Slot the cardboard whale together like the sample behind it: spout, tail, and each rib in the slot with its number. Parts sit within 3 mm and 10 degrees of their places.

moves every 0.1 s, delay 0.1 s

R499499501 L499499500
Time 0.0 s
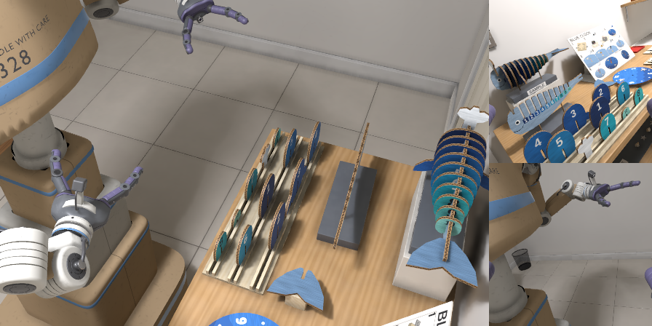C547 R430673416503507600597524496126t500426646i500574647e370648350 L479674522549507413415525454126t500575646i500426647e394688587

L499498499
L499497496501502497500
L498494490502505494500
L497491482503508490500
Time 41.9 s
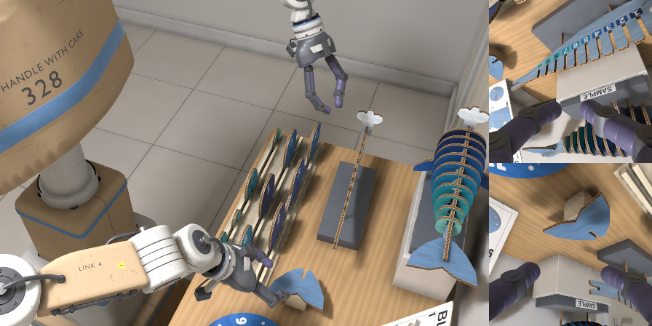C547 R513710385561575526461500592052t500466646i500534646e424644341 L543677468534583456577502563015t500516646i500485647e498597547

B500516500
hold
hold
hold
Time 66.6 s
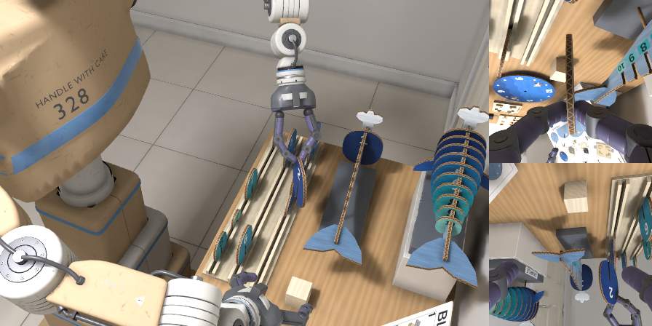C547 R511696365540567563416500554089t500447646i500553646e432639339 L525695447514575435598500521000t500509645i500492646e504630546

L514484522500482500500
L514485522500482500500e496490510
L514485522500482500500e496489508
L514484522500482500500
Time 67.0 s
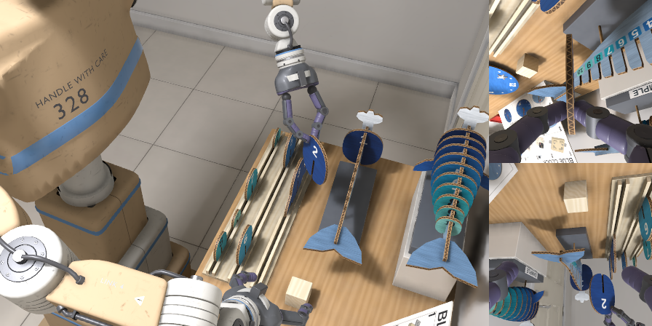C547 R511696365540567563416500554089t500447646i500553646e432639339 L532689456531574441589500546000t500509645i500492646e501626552

L513485521500482500500
L513484521501481500500
L513485521501482500500
L514484521500482500500
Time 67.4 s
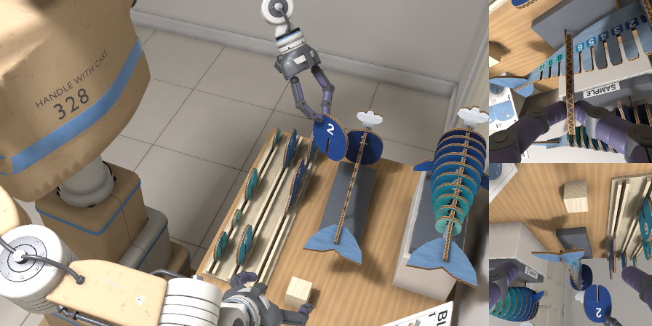C547 R511696365540567563416500554089t500447646i500553646e432639339 L538682466545575451573500568000t500509645i500492646e500622554

L515485520500482500500
L516489516501482500500
L519493510501481500500
L522499502500483500500
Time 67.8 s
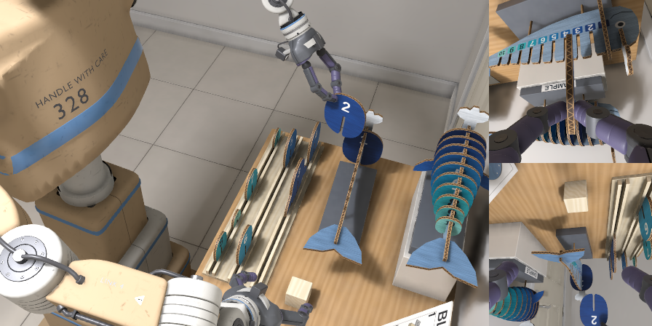C547 R511696365540567563416500554089t500447646i500553646e432639339 L546678475556575465552500585000t500509645i500492646e501619551

L523503496500484499500
L518504494501488499500e510496472
L512503495501492500500
L505501498500496500500
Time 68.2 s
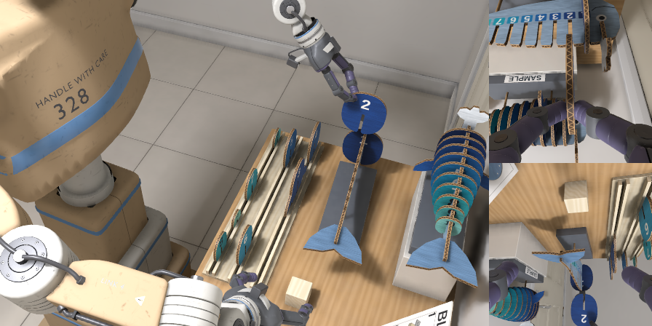C547 R511696365540567563416500554089t500447646i500553646e432639340 L555679474562575478534500594000t500509645i500492646e505617541

L500500500
L498498500500500499500
hold
L499499500
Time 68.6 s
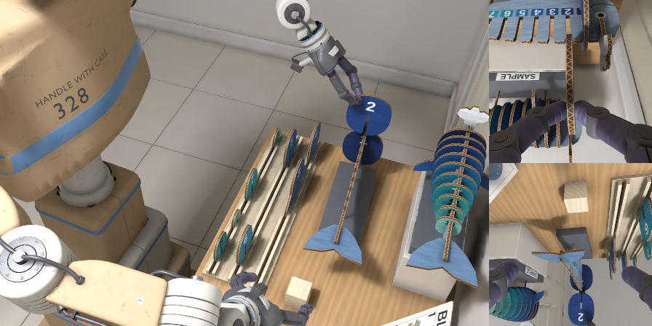C547 R511696365540567563416500554089t500447646i500553646e432639339 L556680473563575479532500595000t500509645i500492646e505617540

hold
hold
L498500501499501499500
L498501501
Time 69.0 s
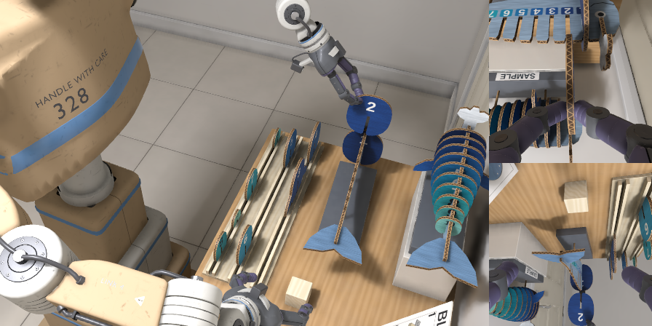C547 R511696365540567563416500554089t500447646i500553646e432639339 L556680473563575479532500595000t500509645i500492646e505618541

L498502500498501499500
L499503500498501499500
L499507501
L498513500
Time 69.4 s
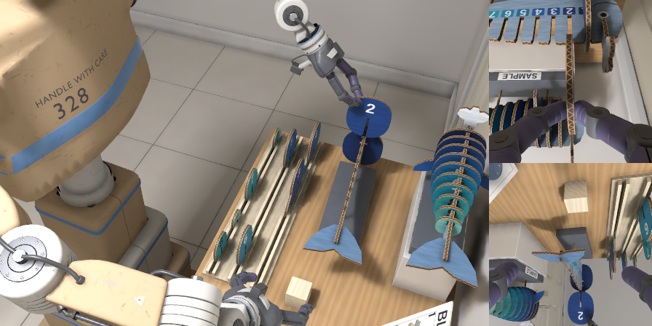C547 R511696365540567563416500554089t500447646i500553646e432639339 L556682473564573476533502594000t500509645i500492646e505620542

L498522500
L499529500
L499534500
L498536501
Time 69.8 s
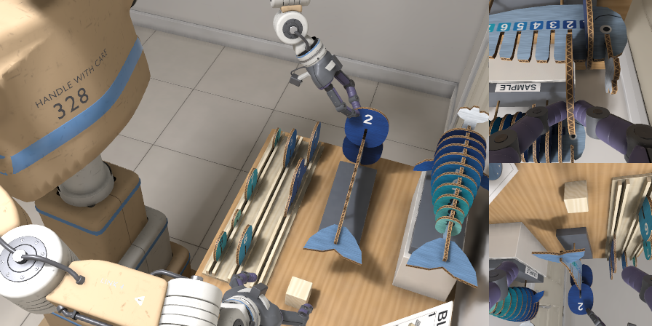C547 R511696365540567563416500554089t500447646i500553646e432639340 L556693473564573476533502594000t500509645i500492646e505627542

L498529500500499499500
L498522500502498499500e503510489
L498517499504494498500
L498514498506492498500
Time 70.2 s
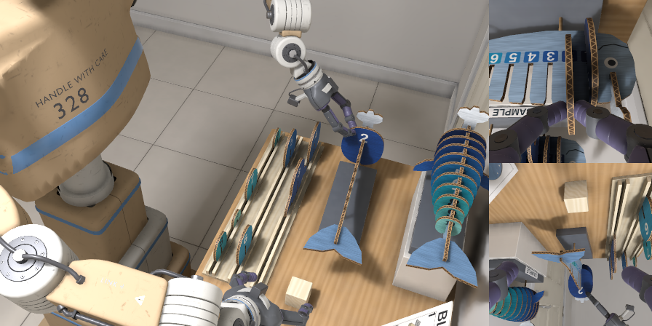C547 R511696365540567563416500554089t500447646i500553646e432639339 L556705473565573479531499595000t500509645i500492646e507632538

L498511498506492498500
L498507499505494498500
L498503500
hold
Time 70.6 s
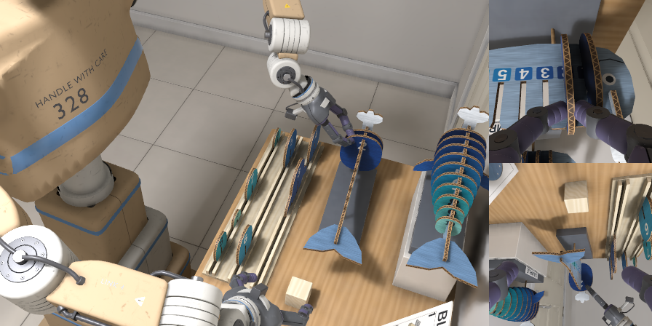C547 R511696364540567563416500554089t500447646i500553646e432639339 L556710473568573491521491597000t500509645i500492646e508635529

L499499501500499500500
hold
hold
Lt500491496i500513494
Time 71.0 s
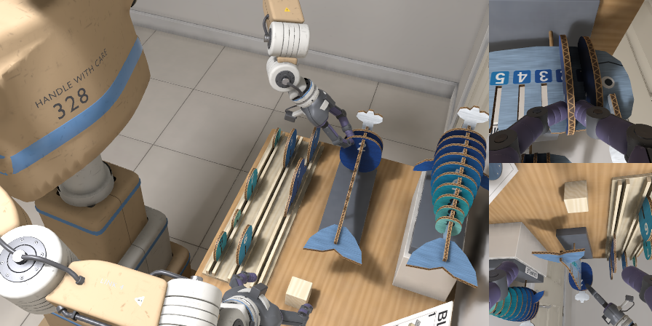C547 R511696364540567563416500554089t500447646i500553646e432639339 L556710473568573492521491597000t500509645i500492646e508635528

L499498501t500497499i500505498
Lt500501500i500499500
Lt500503500i500497500
Li500497500
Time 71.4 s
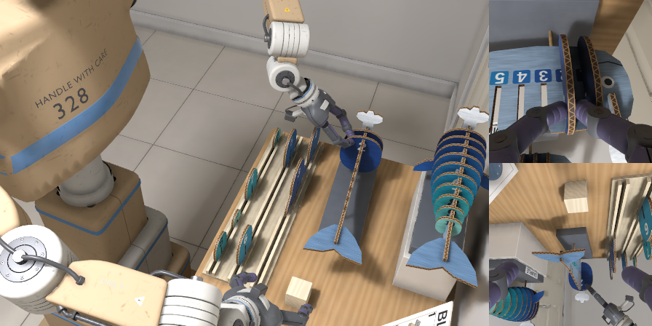C547 R511696364540567563416500554089t500447646i500553646e432639339 L556710473568573492520491597004t500511646i500490646e508635528

hold
Li500498500
Lt500501500i500498500
hold
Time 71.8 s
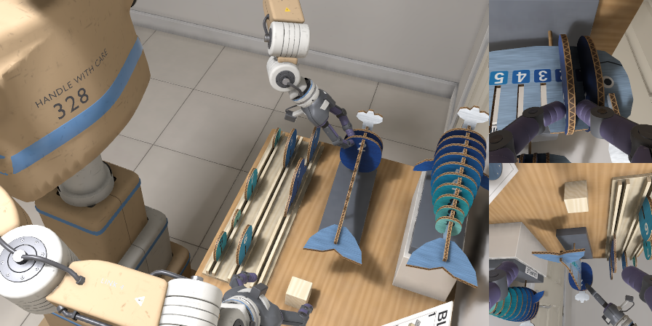C547 R511696365540567563416500554089t500447646i500553646e432639339 L556710473568573492520491598008t500513646i500488646e508635528

Lt500501500
hold
hold
L493492501t500501500i500499500
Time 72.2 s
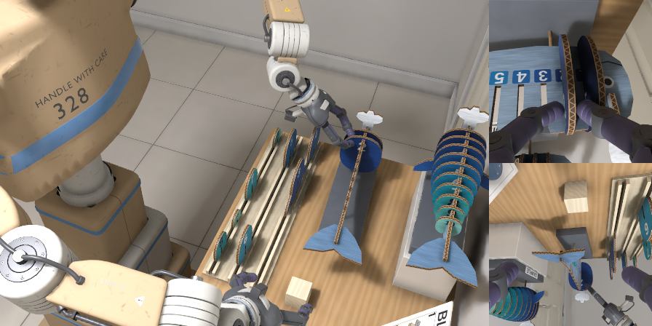C547 R511696364540567563416500554089t500447646i500553646e432639339 L556710473568573492520491598010t500514646i500487646e508635528

L487486502500501500500t500502500i500497500
L484486502500505500500
L484488502500509500500
L487494503500513501500
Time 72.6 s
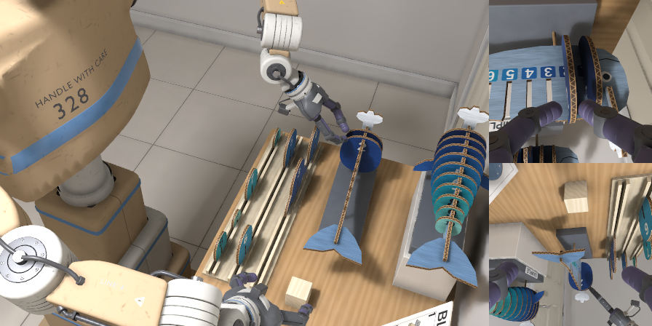C547 R511696364540567563416500554089t500447646i500553646e432639339 L551705473568573487527491596014t500515646i500484646e508633532

L490500502500516501500
L492503502500518501500
L493502502499519501500
L493502502499519501500
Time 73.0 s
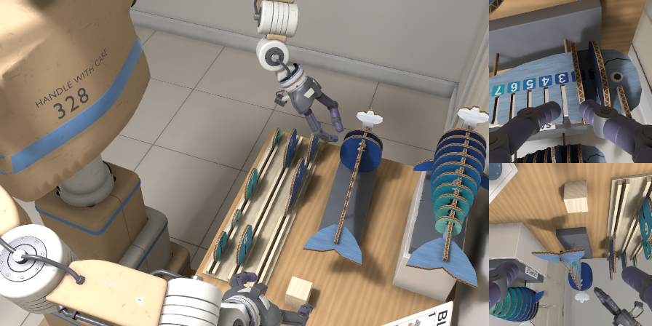C547 R511696365540567563416500554089t500447646i500553646e432639340 L547706473561574471550492586015t500516646i500484646e503633547

L493502502499518501500
L492502501499519501500
L493502501499519501500e491498517
L493502501500519501500
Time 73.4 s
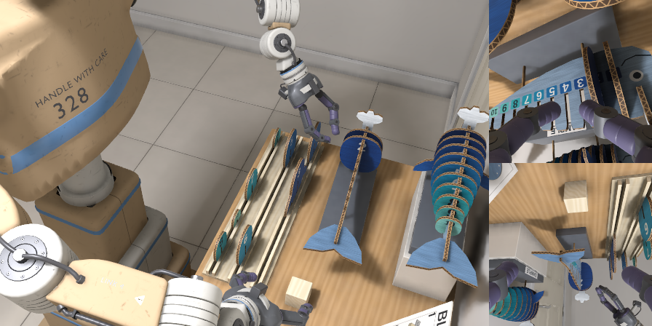C547 R511696365540567563416500554089t500447646i500553646e432639340 L544708473550574455572494569015t500516646i500484646e498634556

L493501501500518501500
L493502501500518501500
L493503501499518501500
L493502501499518501500
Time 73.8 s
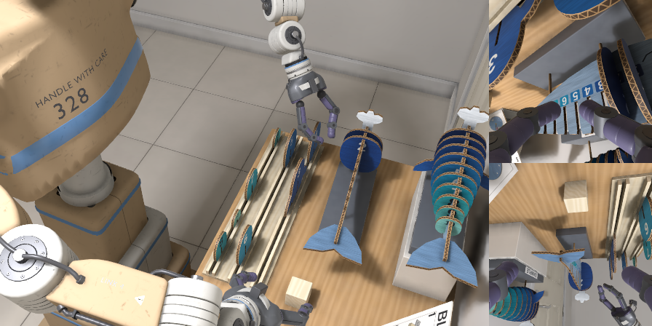C547 R511696365540567563416500554089t500447646i500553646e432639340 L541709473536575444587495548015t500516646i500484646e496634560

L493502501500519502500
L493502500500518501500
L493502500500518501500
L493502500500518501500
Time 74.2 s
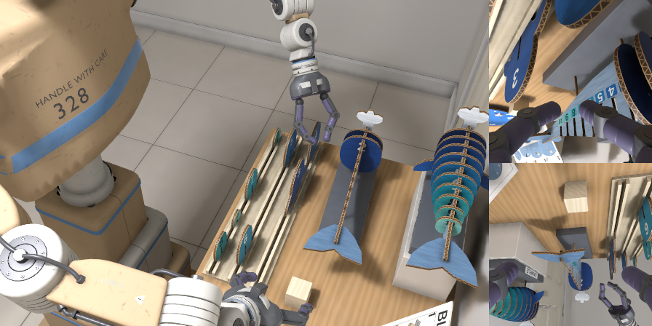C547 R511696365540567563416500554089t500447646i500553646e432639340 L538711473518575436597496523015t500516646i500484646e496634560

L493502500500518501500
L493503500500518501500
L493503500500518501500
L494502500500518501500
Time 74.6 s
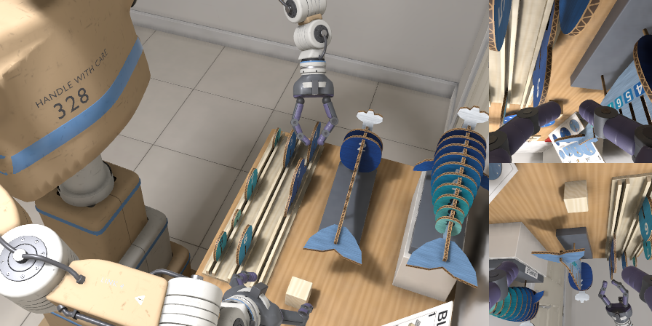C547 R511696365540567563416500554089t500447646i500553646e432639340 L535713473499575434600498496015t500516646i500484646e499634556

L493502500500518502500
L493501499500517501500
L494501499500516501500
L495501500500512501500
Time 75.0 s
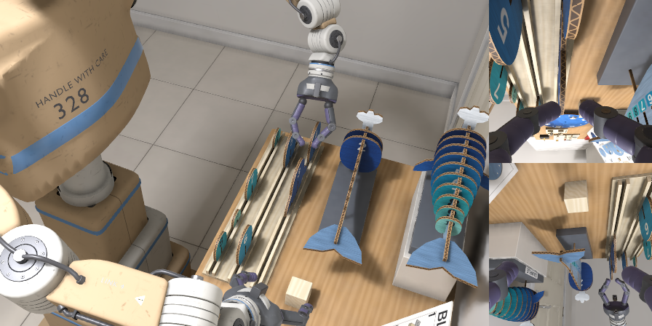C547 R511696365540567563416500554089t500447646i500553646e432639339 L533714473481574436596500471015t500516646i500484646e503633548

L496500500500507500500
L497499500500503500500
L498498500500501500500
hold
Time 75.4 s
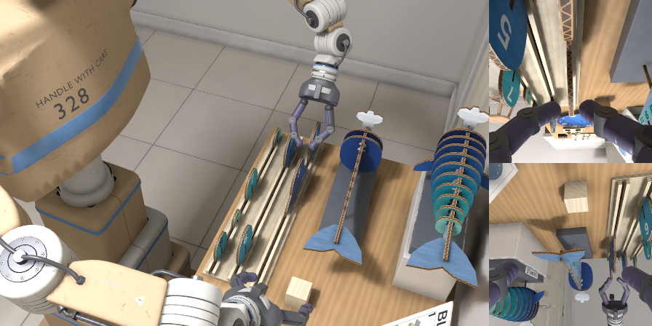C547 R511696365540567563416500554089t500447646i500553646e432639339 L532714473476574437593500464015t500516646i500484646e504633545

hold
L497505495
L495511489
L494514487
L494512489t500496500i500504500
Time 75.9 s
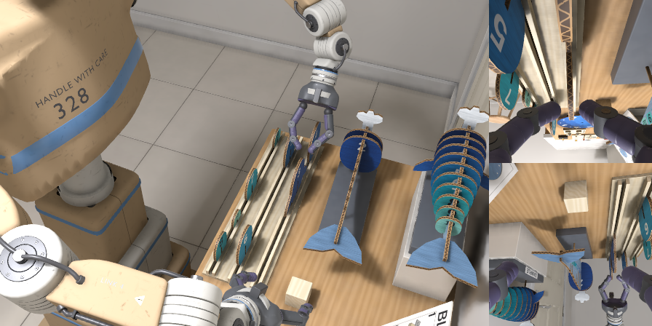C547 R511696365540567563416500554089t500447646i500553646e432639339 L531718470476574437593500464015t500516646i500484646e505636542

L495508493
L497502496t500496500i500504500
Lt500496500i500504500
Lt500496500i500504500
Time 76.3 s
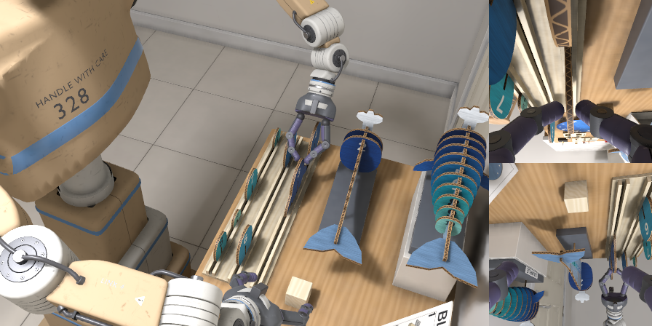C547 R511696365540567563416500554089t500447646i500553646e432639339 L530721468476574437593500464007t500512646i500488646e505637541

Lt500496500i500504500
Lt500499500i500501500
L499497500t500496498i500508497
L498491500t500491495i500515492
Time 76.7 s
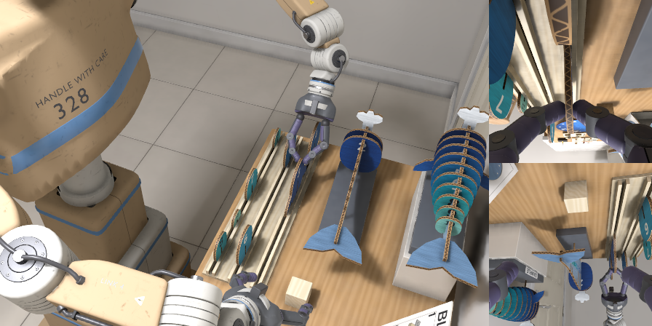C547 R511696365540567563416500554089t500447646i500553646e432639339 L530721468476574437593500464003t500509646i500489647e505637541

L498482500t500488494i500519490
L498474501500495500500e499484510
L498468501500489500500t500488495e495482519
L497463501500485500500i500517492e491485525
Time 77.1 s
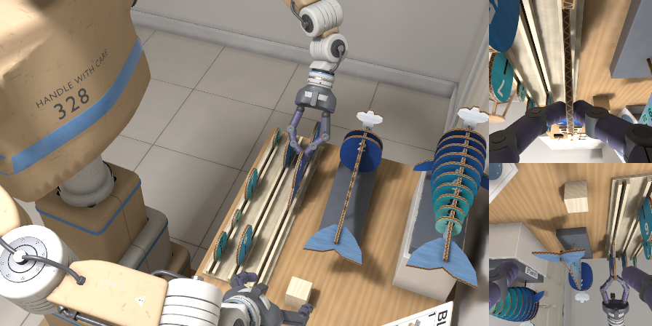C547 R511696365540567563416500554089t500447646i500553646e432639339 L530711468481574436596500472001t500508645i500491646e503631547

L497461501500483500500e489489526
L499463500500482500500
L500467500500482500500
L502474500500483500500
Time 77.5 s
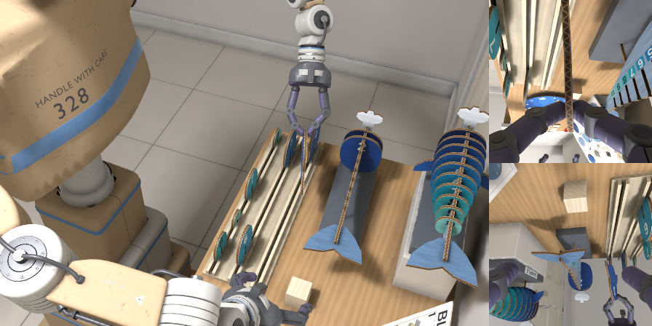C547 R511696365540567563416500554089t500447646i500553646e432639339 L530696468499574433600500498000t500508645i500491646e498627558

L504481501500482500500
L505486502499482500500
L505487502499482500500
L505487501500483500500
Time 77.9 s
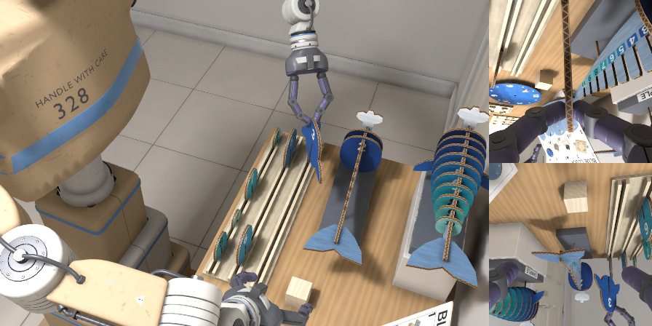C547 R511696365540567563416500554089t500447646i500553646e432639340 L533690469516574435597500524000t500508645i500491646e495626562

L506487501500482500500
L506488501500482500500
L505488501500482500500
L505488501500482500500
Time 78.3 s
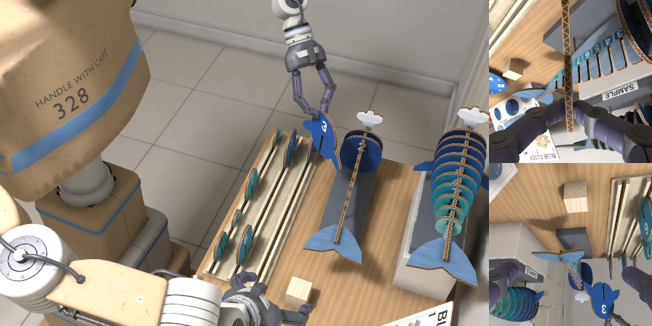C547 R511696365540567563416500554089t500447646i500553646e432639340 L537685470533574441587500549000t500508645i500491646e495624562

L505488501500482500500e507489488
L506488501501482500500
L506488501501482500500
L506488501500482500500
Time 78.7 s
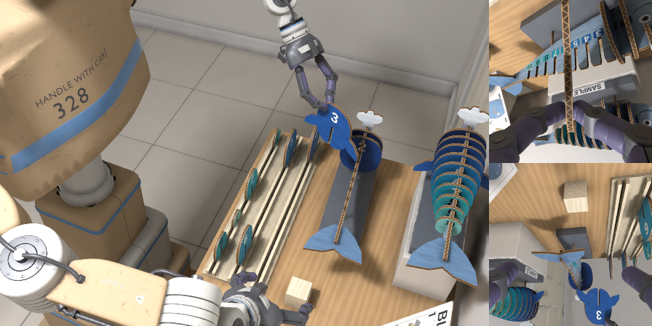C547 R511696365540567563416500554089t500447646i500553646e432639340 L540681470547574453571500570000t500508645i500491646e498619557

L506488500500481500500
L510491498500481500500
L514495496500482500500
L518501494500483500500
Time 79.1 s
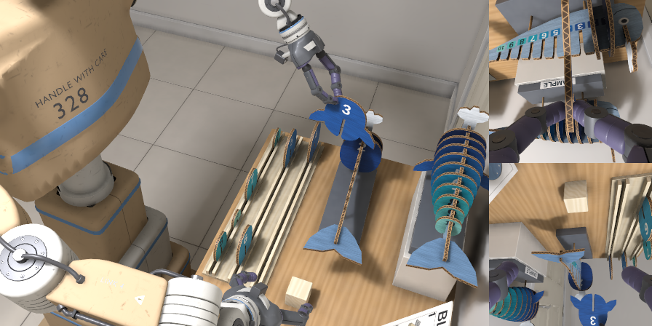C547 R511696365540567563416500554089t500447646i500553646e432639340 L546678470558574466550500587000t500508645i500491646e502615546

L521504492500484500500
L518505493501488499500
L512503495500492499500
L505500498
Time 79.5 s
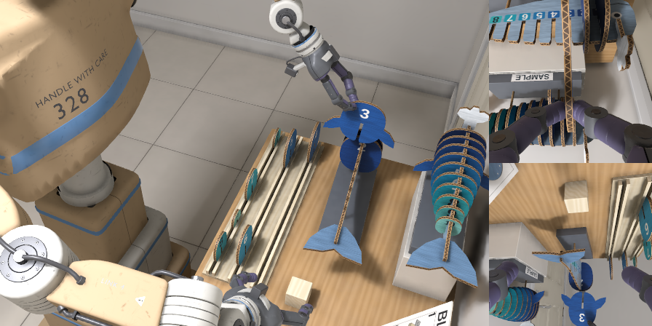C547 R511696364540567563416500554089t500447646i500553646e432639339 L554680468563574478533500594000t500508645i500491646e506614535

L500499500500499500500
hold
hold
L499500500499500498500
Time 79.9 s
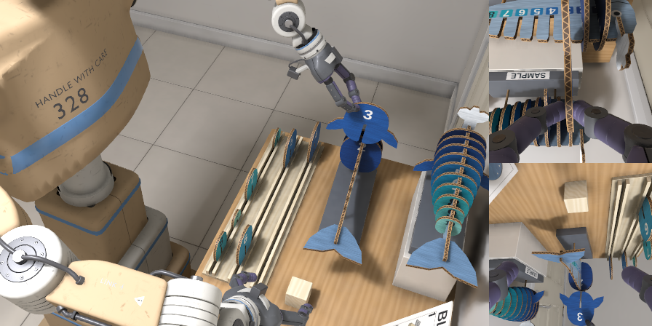C547 R511696365540567563416500554089t500447646i500553646e432639339 L554680468563574478532500595000t500508645i500491646e506614534

L499501500498500497500e500501500
L498502501498500496500
L498502502499500496500
L498507501
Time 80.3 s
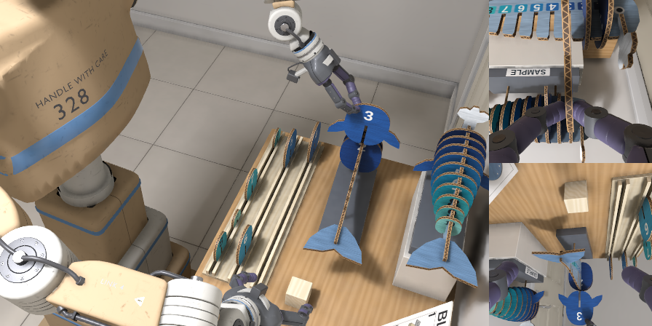C547 R511696365540567563416500554089t500447646i500553646e432639339 L554681468567570477532500595000t500508645i500491646e506615535

L499513501
L499521500
L499529501
L498534500499501500500
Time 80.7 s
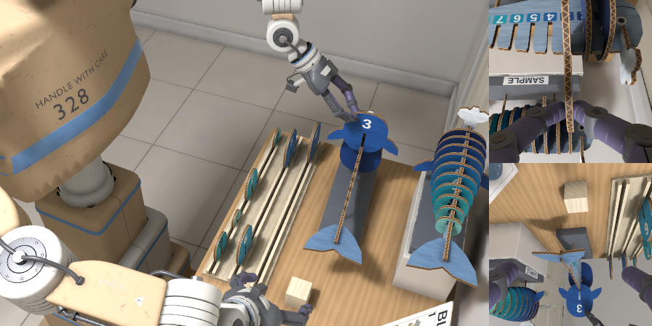C547 R511696364540567563416500554089t500447646i500553646e432639339 L554691468567570477532500595000t500508645i500491646e507621535

L498535501
L498530501500499500500
L498522500502498499500e503512488
L498518499504495499500e505508477
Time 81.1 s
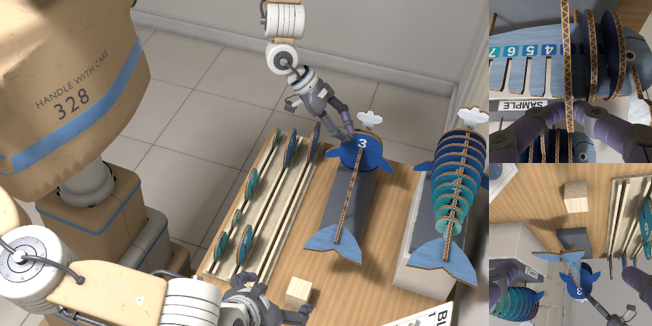C547 R511696365540567563416500554089t500447646i500553646e432639339 L554704468568570478531499595000t500508645i500491646e508629533

L498514498505492498500
L498511498505492498500
L498507499504494498500
L498503500
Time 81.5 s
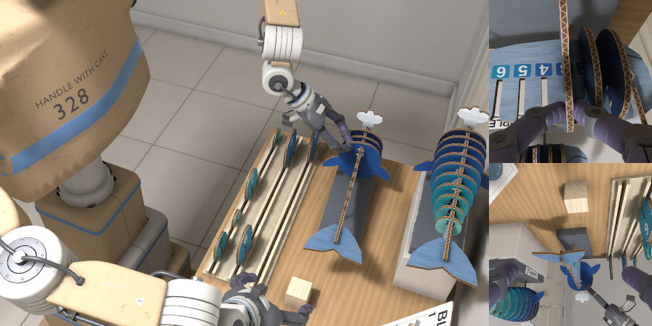C547 R511696364540567563416500554089t500447646i500553646e432639339 L554709467571570490521492597001t500508646i500491646e509632522

hold
L499499501
hold
Lt500491495i500513494
Lt500497499i500505499
Lt500501500i500499500
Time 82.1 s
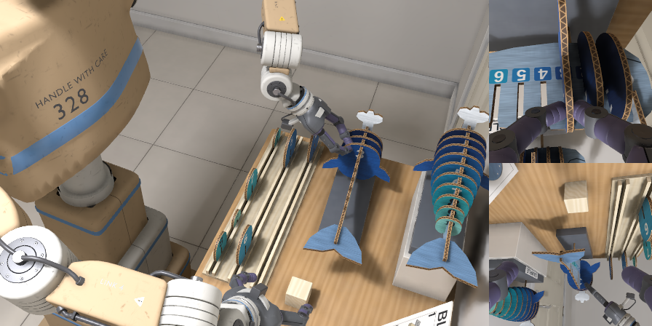C547 R511696364540567563416500554089t500447646i500553646e432639339 L554710467571570491521492598001t500509646i500491646e509633521

Lt500503500i500497500
Lt500503500i500497500
hold
Lt500502500
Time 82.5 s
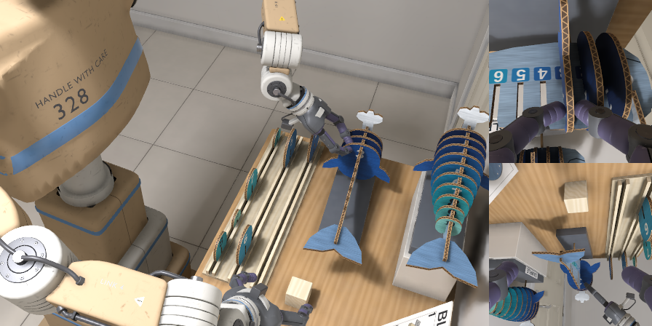C547 R511696364540567563416500554089t500447646i500553646e432639339 L554710467571570491520492598007t500512646i500488646e509633521

Lt500502500
Li500499500
hold
hold
L493492502
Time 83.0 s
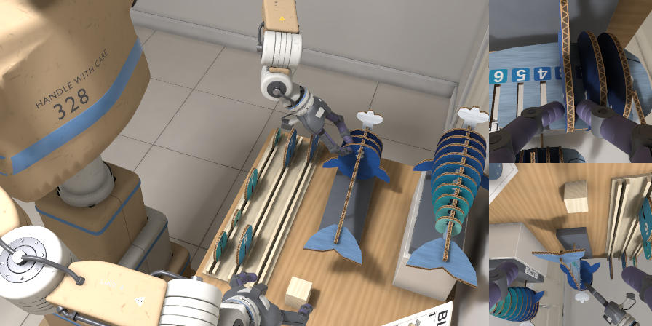C547 R511696364540567563416500554089t500447646i500553646e432639339 L554710467571570491520492598010t500514646i500487646e509633521

L487487503t500502500i500498500
L485486506500504500500
L486489510501509501500t500502500
L491495513501513501500
